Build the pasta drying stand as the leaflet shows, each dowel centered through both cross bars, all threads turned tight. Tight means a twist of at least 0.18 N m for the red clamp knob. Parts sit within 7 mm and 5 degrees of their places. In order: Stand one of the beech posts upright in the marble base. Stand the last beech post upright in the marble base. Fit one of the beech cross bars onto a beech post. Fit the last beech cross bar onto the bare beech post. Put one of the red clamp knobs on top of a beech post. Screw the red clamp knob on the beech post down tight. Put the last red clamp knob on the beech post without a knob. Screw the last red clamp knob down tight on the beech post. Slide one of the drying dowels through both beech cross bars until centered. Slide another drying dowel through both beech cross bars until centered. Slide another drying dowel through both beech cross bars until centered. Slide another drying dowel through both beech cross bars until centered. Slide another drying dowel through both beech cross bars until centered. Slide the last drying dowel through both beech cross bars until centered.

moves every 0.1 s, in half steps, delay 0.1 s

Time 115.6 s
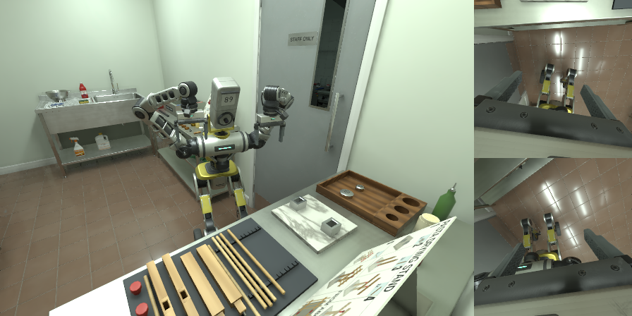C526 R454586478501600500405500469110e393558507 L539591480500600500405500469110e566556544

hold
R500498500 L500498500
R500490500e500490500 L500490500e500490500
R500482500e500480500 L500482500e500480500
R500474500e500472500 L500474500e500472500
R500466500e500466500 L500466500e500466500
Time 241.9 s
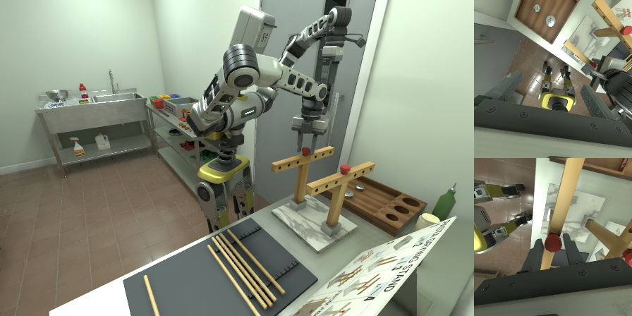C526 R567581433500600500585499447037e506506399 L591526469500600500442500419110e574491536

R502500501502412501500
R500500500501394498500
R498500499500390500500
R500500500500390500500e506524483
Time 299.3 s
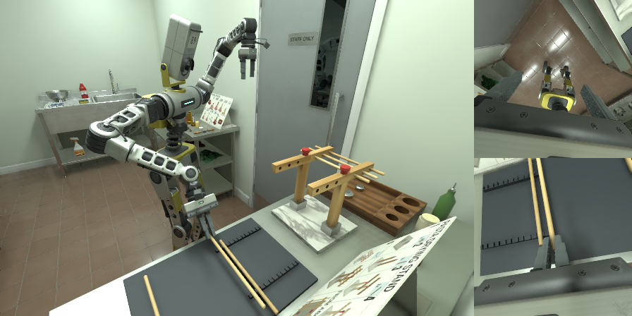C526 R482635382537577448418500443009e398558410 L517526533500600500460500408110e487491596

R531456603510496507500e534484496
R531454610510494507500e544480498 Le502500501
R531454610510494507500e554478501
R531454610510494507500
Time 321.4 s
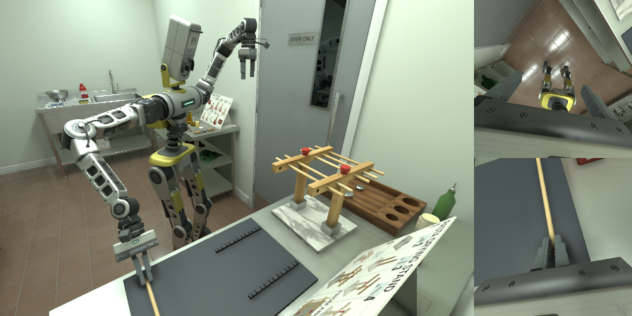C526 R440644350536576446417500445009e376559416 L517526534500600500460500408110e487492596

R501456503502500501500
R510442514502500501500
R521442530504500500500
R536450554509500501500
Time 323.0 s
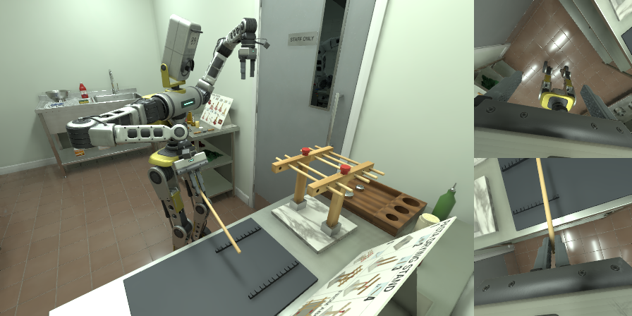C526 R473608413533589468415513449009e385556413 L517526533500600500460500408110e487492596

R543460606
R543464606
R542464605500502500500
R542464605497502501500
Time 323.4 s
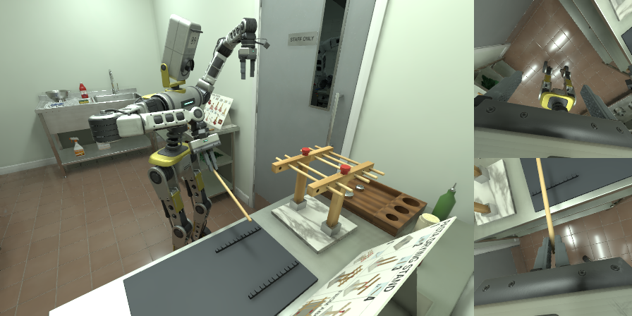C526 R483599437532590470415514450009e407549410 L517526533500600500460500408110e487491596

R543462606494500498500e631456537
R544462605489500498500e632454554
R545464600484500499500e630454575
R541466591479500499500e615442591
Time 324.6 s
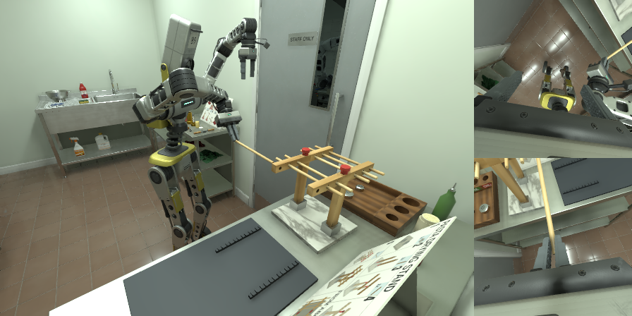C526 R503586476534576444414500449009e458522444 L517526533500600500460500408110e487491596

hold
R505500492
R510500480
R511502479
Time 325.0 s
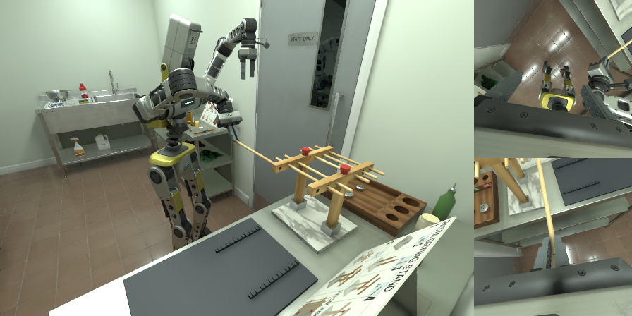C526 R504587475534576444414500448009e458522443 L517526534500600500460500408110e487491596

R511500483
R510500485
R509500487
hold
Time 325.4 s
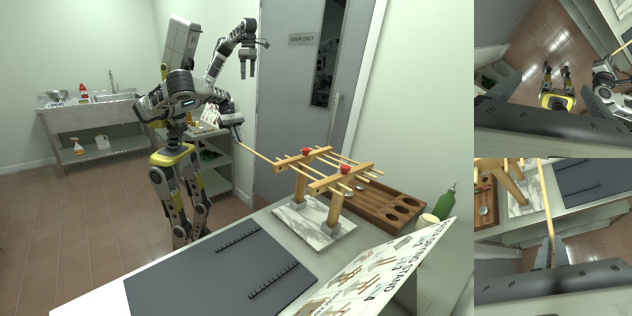C526 R506587471534576444414500448009e456523441 L517526534500600500460500408110e487491596

R501500498
hold
hold
R510500480
R523500460
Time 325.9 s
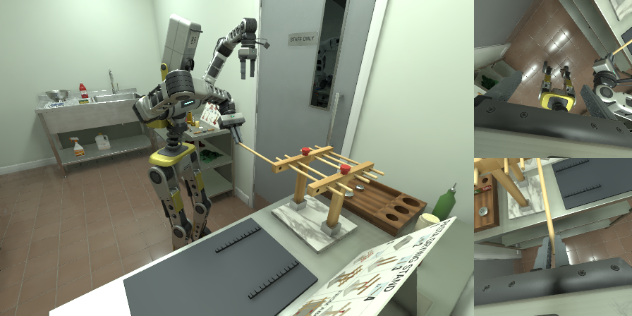C526 R507587470534576444414500448009e456523440 L517526534500600500460500408110e487491596

R531500448
R534500443
R535500442
R535500442
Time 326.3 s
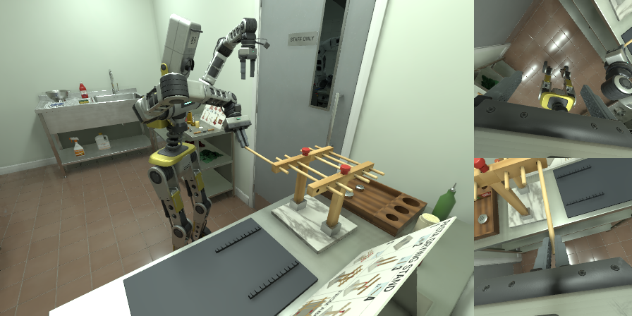C526 R514587458534576444414500448009e452525435 L517526533500600500460500408110e487491596

R535500442
R534500443
R532500447
R529498452
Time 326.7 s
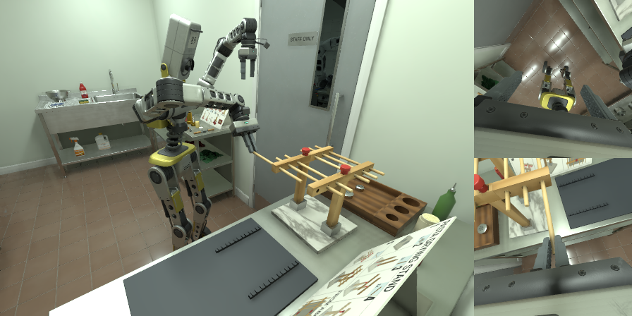C526 R521587445534576444414500448009e450527431 L517526533500600500460500408110e487491596

R524500463
R518500471
R517498470
R518498469
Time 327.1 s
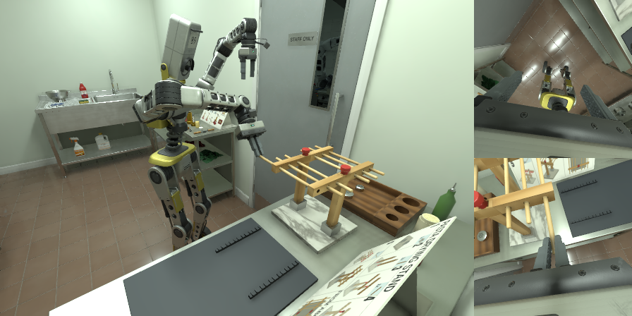C526 R526587437534576444414500448009e449529430 L517526534500600500460500408110e487491596

R522500466
R524500463
R523500460
R522500462
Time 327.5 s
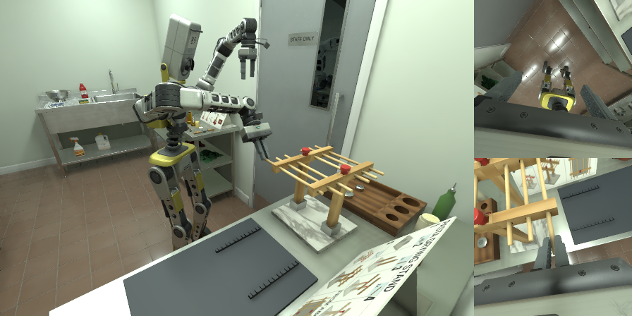C526 R530587431534576444414500448009e449531429 L517526533500600500460500408110e487491596

R520500470
R514500478
R507500490
hold
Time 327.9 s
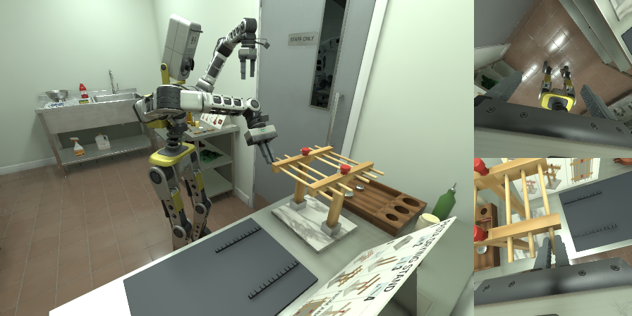C526 R535587423534576444414500448009e450533429 L517526533500600500460500408110e487491596

hold
R499500502500500500514
hold
R500500500
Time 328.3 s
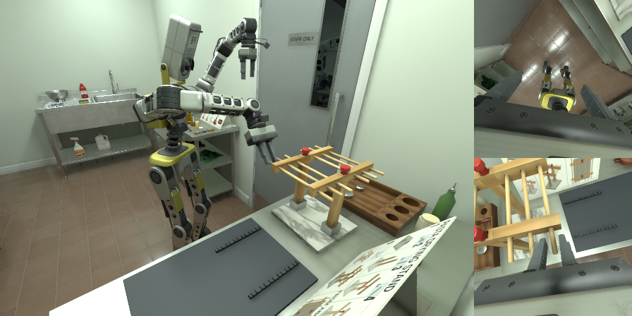C526 R535587423534576444414500448023e450533429 L517526533500600500460500408110e487491596

hold
R496492507
R488478518
R482464531
R476452541
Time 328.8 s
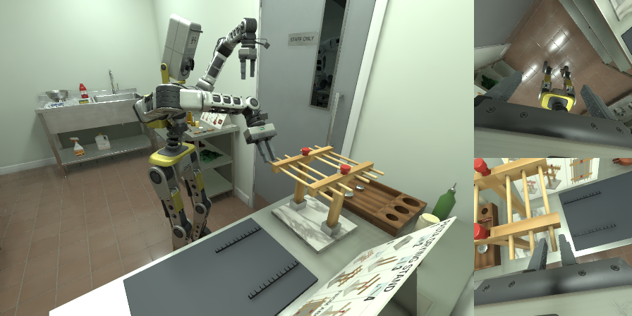C526 R533585425534576444414500448023e449531429 L517526533500600500460500408110e487491596

R472448546e489464510
R471450548e490462512
R476458541
R482470529
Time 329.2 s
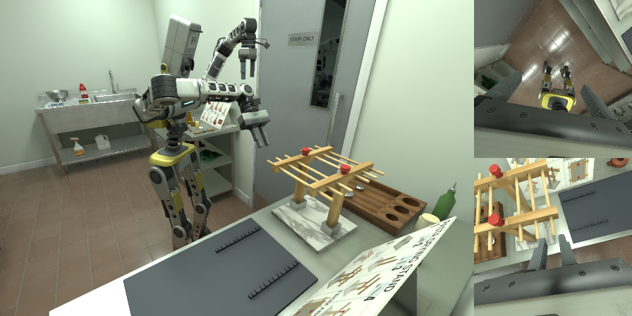C526 R528574435534576444415500448023e447524431 L517526533500600500460500408110e487491596

R489482517
hold
hold
hold
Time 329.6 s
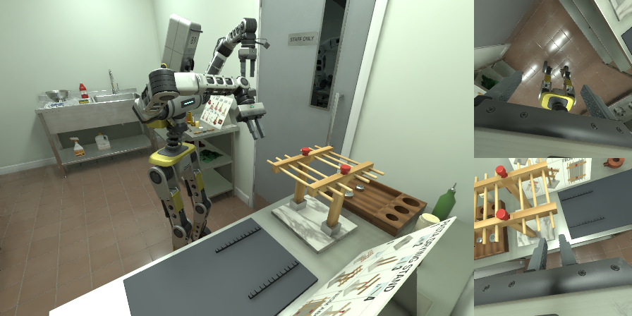C526 R525569439534576444414500448023e446521432 L517526533500600500460500408110e487491596

R500500500
hold
hold
hold
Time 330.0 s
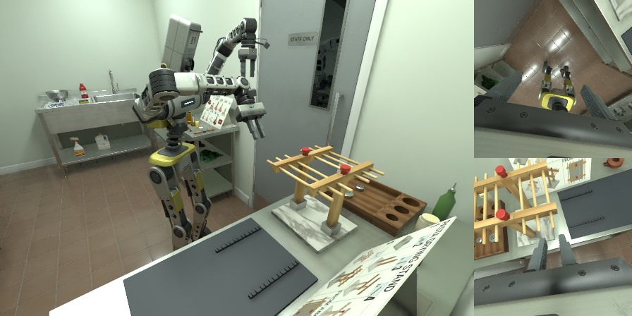C526 R525569439534576444414500448023e446521432 L517526533500600500460500408110e487491596

hold
hold
hold
hold
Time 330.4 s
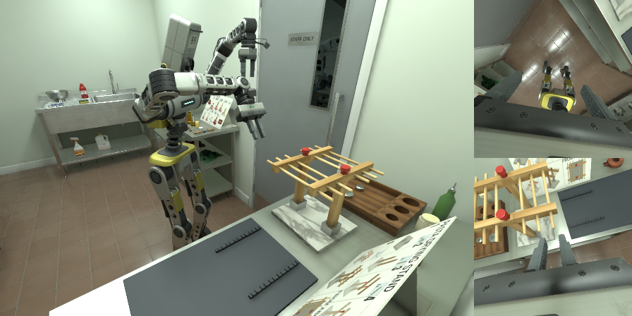C526 R525569439534576444414500448023e446521432 L517526533500600500460500408110e487491596

done
